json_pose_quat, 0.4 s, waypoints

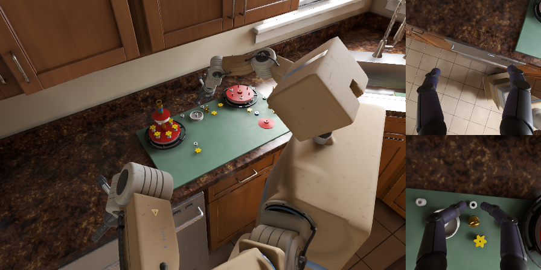R 612 -427 54, 41 -21 -89, -45 -89 1, 26, tips 0 -22 146, 0 21 146. L 408 351 293, 46 -8 -88, -17 -98 0, 126, tips 0 75 146, 0 -74 147. Base. Camera 31 529 917, 37 -60 -70, -87 -49 -4
{"right": {"position": [0.612, -0.427, 0.054], "rotation": [0.058, 0.945, -0.224, 0.232], "gripper": 0.026, "thumb": [0.000, -0.022, 0.146], "index": [0.000, 0.021, 0.146]}, "left": {"position": [0.408, 0.351, 0.293], "rotation": [0.021, 0.966, -0.085, 0.242], "gripper": 0.126, "thumb": [0.000, 0.075, 0.146], "index": [0.000, -0.074, 0.147]}, "base": [0.000, 0.000, 0.000]}

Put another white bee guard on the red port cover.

{"right": {"position": [0.613, -0.428, 0.027], "rotation": [0.059, 0.944, -0.224, 0.235], "index": [0.000, 0.022, 0.146]}, "left": {"position": [0.407, 0.350, 0.294]}}
